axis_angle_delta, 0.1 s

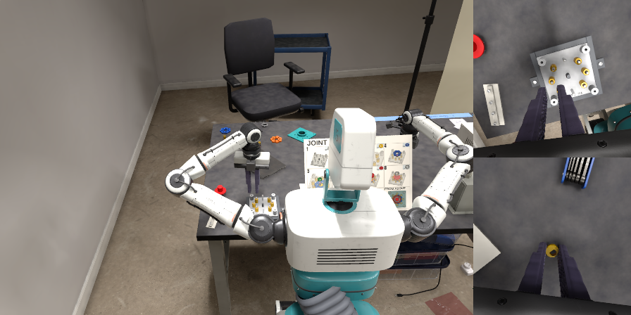R 554 -405 20, 0 0 -100, 71 -71 0, 20. L 308 266 121, 0 0 -100, -13 -99 0, 18. Base. Camera -707 252 990, 82 6 -57, 3 -100 -6

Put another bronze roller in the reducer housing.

right position: -0.1 0.3 2.9; gripper: 0.0
left position: 0.0 0.0 0.0
base: 0.0 0.0 0.0
